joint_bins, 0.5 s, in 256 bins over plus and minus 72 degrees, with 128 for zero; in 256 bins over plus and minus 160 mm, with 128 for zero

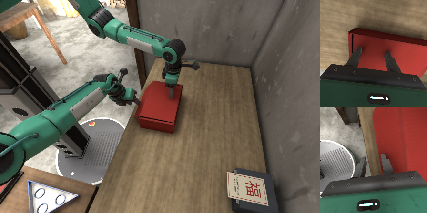R joints 29 27 -85 97 17 -52 0, 415 -11 46, 31 32 -90, 95 -18 26, 38. L joints 28 -3 -32 63 12 -89 20, 600 35 90, 1 0 -100, -17 -99 0, 60. Torso joints 904. Base. Camera 597 -500 633, -7 62 -78, 100 7 -3

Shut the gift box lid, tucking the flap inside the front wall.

129 129 128 132 142 125 126 93 128 128 128 133 128 124 128 139 128 128 128 128
